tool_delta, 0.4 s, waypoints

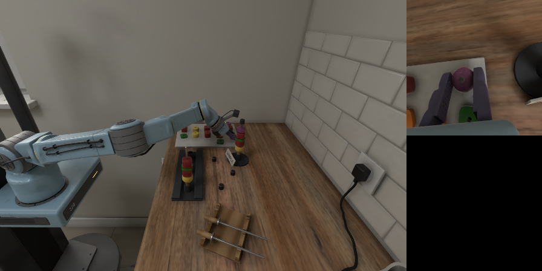R 138 453 773, 74 67 6, 9 -1 -100, 29. Camera 503, 0 50 87, 100 -1 0

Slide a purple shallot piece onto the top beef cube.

R513532451499500501494
